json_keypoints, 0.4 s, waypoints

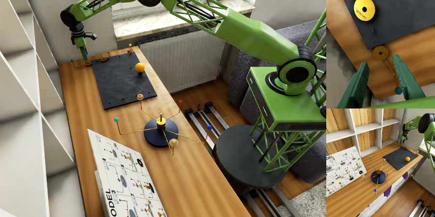R 1081 -325 62, 0 0 -100, -23 97 0, 46. Base. Camera 653 728 786, -2 -66 -75, -100 2 1
{"arm": {"points": [1080.9, -325.0, 182.1, 1088.6, -357.2, 62.0, 1073.1, -292.6, 62.1]}, "base": [0.0, 0.0, 0.000]}

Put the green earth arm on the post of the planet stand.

{"arm": {"points": [1080.7, -325.7, 122.3, 1088.5, -357.9, 2.3, 1073.1, -293.3, 2.3]}, "base": [-0.1, 0.1, 0.000]}
